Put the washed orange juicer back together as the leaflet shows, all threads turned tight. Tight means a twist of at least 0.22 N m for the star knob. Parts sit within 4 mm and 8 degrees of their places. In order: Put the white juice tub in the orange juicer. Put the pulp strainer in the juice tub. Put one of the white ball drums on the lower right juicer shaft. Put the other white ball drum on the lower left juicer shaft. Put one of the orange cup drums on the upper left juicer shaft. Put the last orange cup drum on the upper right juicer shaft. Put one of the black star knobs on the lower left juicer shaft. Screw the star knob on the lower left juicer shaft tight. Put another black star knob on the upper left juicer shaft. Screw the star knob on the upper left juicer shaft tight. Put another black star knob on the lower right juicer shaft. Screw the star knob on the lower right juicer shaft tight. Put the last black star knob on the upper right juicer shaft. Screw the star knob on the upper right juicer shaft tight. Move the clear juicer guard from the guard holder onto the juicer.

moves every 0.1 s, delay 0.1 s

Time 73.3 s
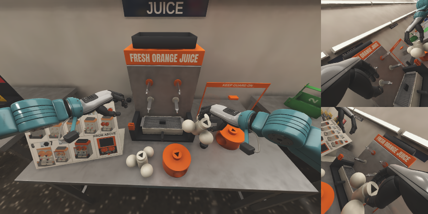C540 R548584328478591536456458579036t515521624i523573625m506572624e624576250 L463570333537582543447557438023t515473625i524434625m507434625e371543257 E503539

R476513509514514505500t502526493i499487497m500489497
R478511504515513504500t502527493
R481509499515513503500i498486497
R483509495515512503500m500488496
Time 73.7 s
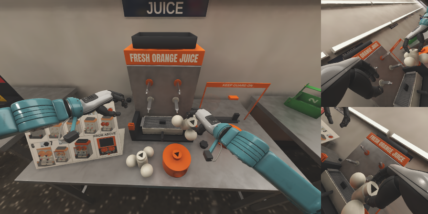C540 R537590333481580557476440576036t515521624i524573625m506572625e608596249 L463570333537582543447557438023t515473625i524434625m507434625e371543257 E503539

R485508492516511503500t502526493i498487497
R487507490517510502500t502525493m500489496
R488506488518510501500
R489506487518509501500t502524494i499488498m500490497e466516460
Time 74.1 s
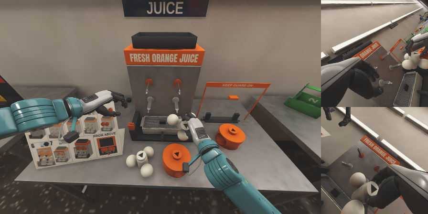C540 R531593331489564576491424564036t515521624i523573625m506572625e591610236 L463570333537582543447557438023t515473625i524434625m507434625e371543257 E503539

R491506487518508500500e471510464
R492505488519506500500e478506471
R493506489519505500500t502523494i498488497e488502484
R494505490519504500500t501522494
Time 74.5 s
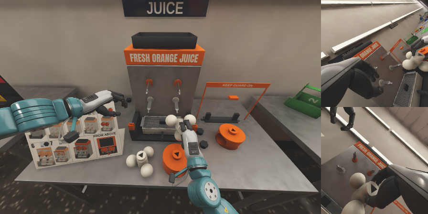C540 R527595326498542591498409542036t515521624i524573626m506572625e578615221 L463570333537582543447557438023t515473625i524434625m507434625e371543257 E503539

R495504491520503500500t501521495i498489497m500491497
R496504494520502500500
R496504500519502500500t502523494m500491497
R497503507517501500500t502524494i499488498m500490497
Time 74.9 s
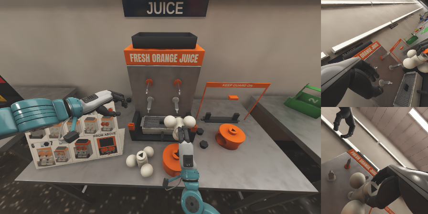C540 R525597323502516599500401516037t515521624i523572625m506572625e579615223 L463570333537582543447557438023t515473625i524434625m507434625e371543257 E503539

R499501515510500500500t502525493i499488497
R501499520t502526493m500489496
R501499514t502525493
R500499506
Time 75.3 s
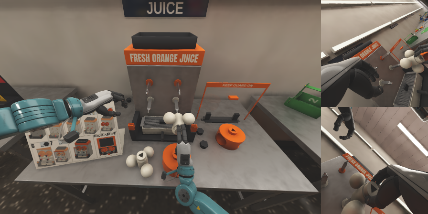C540 R524598328503501600500400501036t514521624i523572625m507572625e578615233 L463570333537582543447557438023t515473625i524434625m507434625e371543257 E503539

hold
R500499500501500500500
hold
hold
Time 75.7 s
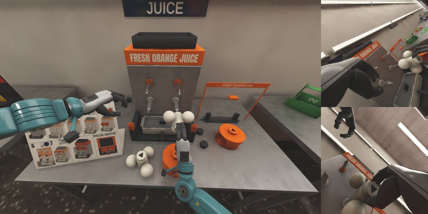C540 R524598330503501600500400501036t514521624i523572625m507572625e578615234 L463570333537582543447557438023t515473625i524434625m507434625e371543257 E503539

R501499506502500500500
R502500513504499500500t503526493
R502500516
R501500514
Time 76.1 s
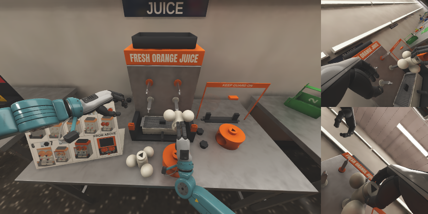C540 R525597332503498600500400498036t515521624i523572625m507572625e577614237 L463570333537582543447557438023t515473625i524434625m507434625e371543257 E503539

R500499513
R500499514
R501499514
R501499512
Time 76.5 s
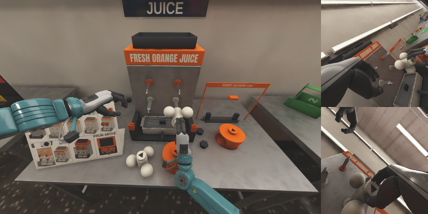C540 R525598339502497600500400497036t515521624i523572625m507572625e576613242 L463570333537582543447557438023t515473625i524434625m507434625e371543257 E503539

R500499507
R500499503
hold
hold
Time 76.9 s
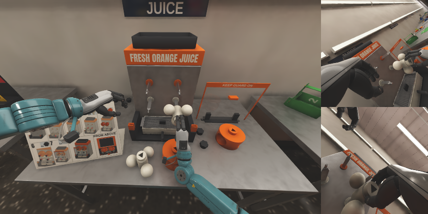C540 R525597342502497600500400497036t515521624i523572625m507572625e575613244 L463570333537582543447557438023t515473625i524434625m507434625e371543257 E503539

hold
R500499509
R501499519
R501500525
R501500527
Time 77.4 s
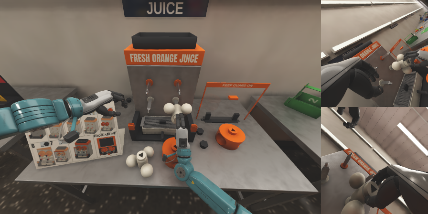C540 R525597346502497600500400497036t515521624i523572625m507572625e575612247 L463570333537582543447557438023t515473625i524434625m507434625e371543257 E503539

R501499527
R499500501
hold
R499500500
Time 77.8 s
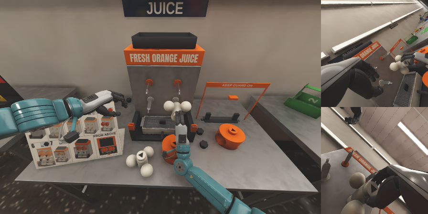C540 R525598350502497600500400497036t515521624i524572625m507572625e573611250 L463570333537582543447557438023t515473625i524434625m507434625e371543257 E503539

hold
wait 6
R499500501500499500500t503520496i499491498m500492498
Rt501507499i500497499m500497499
R500500500500500500500t500499500i500501500m500501500
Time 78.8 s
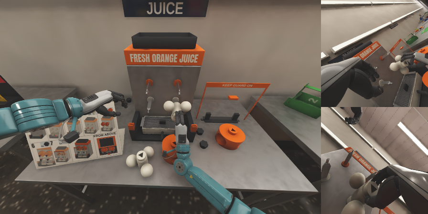C540 R525598350502498600500400498036t515521624i524572625m507572625e573611250 L463570333537582543447557438023t515473625i524434625m507434625e371543257 E503539

R500500500i500501500
Rt500499500i500502500m500502500
Rt500499500i500503500m500503500
Rt500495500i500506500m500506500
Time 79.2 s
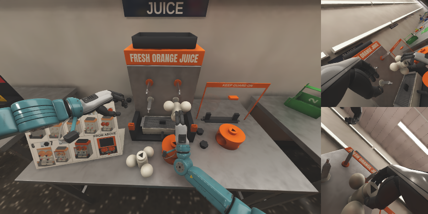C540 R525597350502498600500400498042t515517625i524574625m507574625e573611250 L463570333537582543447557438023t515473625i524434625m507434625e371543257 E503539

Rt500490499i500510500m500510500
Ri500508500
Rt500496500
hold
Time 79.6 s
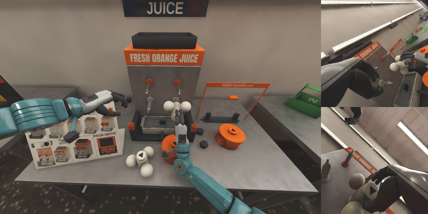C540 R525597350502498600500400498060t515508624i524583625m507583625e573611250 L463570333537582543447557438023t515473625i524434625m507434625e371543257 E503539

hold
R500500500499500500500
R500500501494500500500
R500498503489501501500
R500497503486501501500
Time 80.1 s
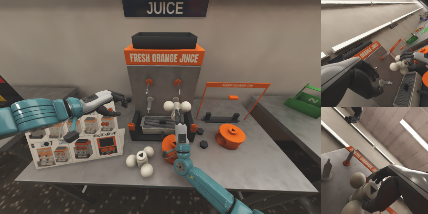C540 R525598350502504600500400504060t515509624i524584625m507584625e574612249 L463570333537582543447557438023t515473625i524434625m507434625e371543257 E503539

R500497503486501500500
R500497502487500500500e497503490
R500498502488500501500e500501496
R500499501493500500500
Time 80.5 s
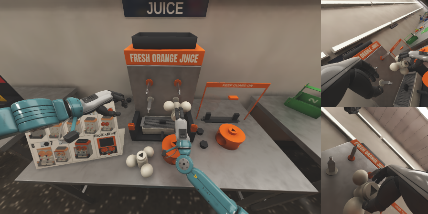C540 R525597351503524597501403524060t515509624i524584625m507584625e572614244 L463570333537582543447557438023t515473625i524434625m507434625e371543257 E503539

hold
R500500500
Rt500504500i500497500m500497500
Rt500510500i500491500m500492500
Rt500513500i500488500m500488500
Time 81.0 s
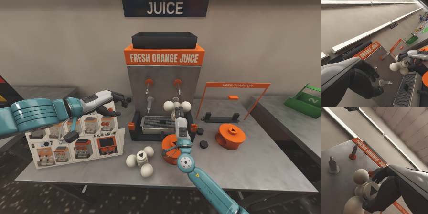C540 R525597351503528596501404528057t515511624i524583625m507583625e572614244 L463570333537582543447557438023t515473625i524434625m507434625e371543257 E503539

Rt500512500i500488500m500488500
Rt501502500i499500500m500501500
Rt501512498i499497499m499498499
Rt502521495i499493498m499494497
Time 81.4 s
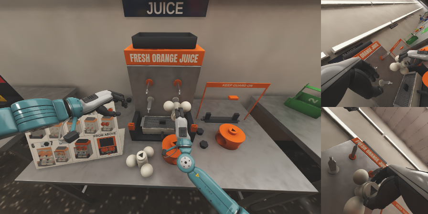C540 R525597351503527596501404527046t515516625i524577626m507577626e572613244 L463570333537582543447557438023t515473625i524434625m507434625e371543257 E503539

Rt502521495i499490498m499491497
R500500501t502523495i499485498m500487497
R500500508t502522495
R501500517
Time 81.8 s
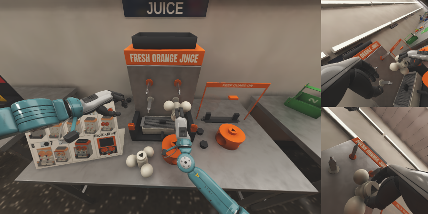C540 R525597352503527596501404527043t515519624i524577625m506577625e572613244 L463570333537582543447557438023t515473625i524434625m507434625e371543257 E503539

R501500522
R501500522
R500500520
R500500517
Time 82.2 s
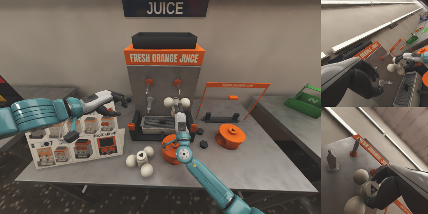C540 R525597361503527596501404527043t515518624i524576626m506576625e571612251 L463570333537582543447557438023t515473625i524434625m507434625e371543257 E503539

R500500511
R500500505
R500501504
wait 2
R500501503 Lt500506500i500495500m499494500
R500501501t502518496i499491498m500492498 Lt500511500i500489500m499489500
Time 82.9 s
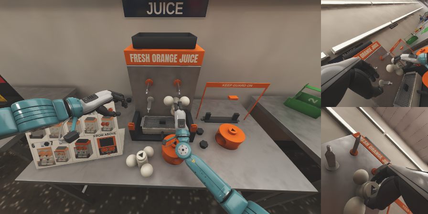C540 R525597364503527596501404527043t514517624i524575626m506576625e570610254 L463570333537582543447557438023t515473625i524434625m507434625e371543257 E503539

Rt501506499i499497499m500497499 Lt500516500i500484500m500484500
Rt500499500i500501500m500501500 Lt500515500i500486500m500486500
Rt500499500i500501500 Li500491500
Rt500498500i500502500m500502500
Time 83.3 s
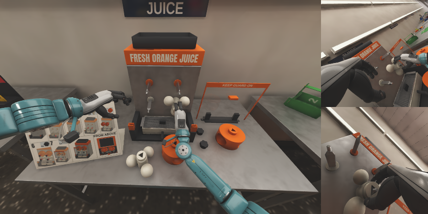C540 R525597364503527596501404527045t514516624i524576625m506576625e570610254 L463570333537582543447557438053t515487625i524419625m506419625e371543257 E503539

Rt500498500i500502500m500502500
Rt500495500i500506500m500506500 Lm500499500
Rt501493500i500508500m500509500
Ri500506500m500507500
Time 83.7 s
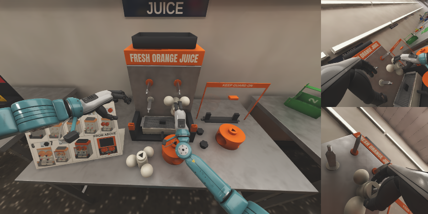C540 R525597364503527596501404527051t514514624i524580625m506580625e570610254 L463570333537582543447557438062t515492625i524415625m506415625e371543257 E503539

Rt501497500m500503500
R499500498 L501501500500501501500
R499499488 L506508497498504506500
R500497476499500500500 L511515493497507511500
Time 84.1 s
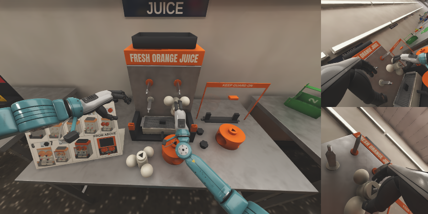C540 R525597363503527596501404527062t515508624i524585625m506586625e570610254 L463570333537582543446557438062t515492625i524415625m506415625e371543257 E503539

R502494470497501500500e511506479 L513518491496510513500
R502492470494501499500e513504481 L512520490496512513500
R505490478489502498500e510502488 L511521491496514512500
R507487487484502498500e508500498 L511521491496514511500
